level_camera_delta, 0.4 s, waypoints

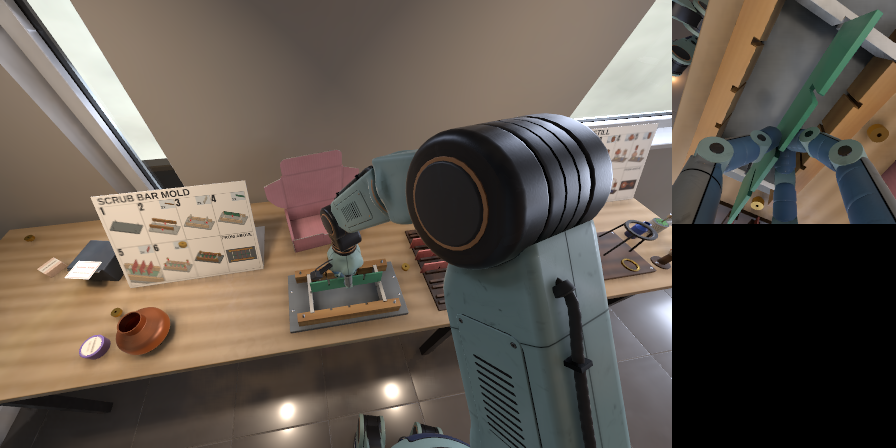R 29 642 338, 6 100 -4, -15 5 99, 2, tips 0 -11 147, 7 5 146, -6 5 146. Base. Head 8 50. Camera 746, 0 77 64, 100 0 0

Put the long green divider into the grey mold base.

R499505499500500500498t500506498i494496497m506496497 B500500500
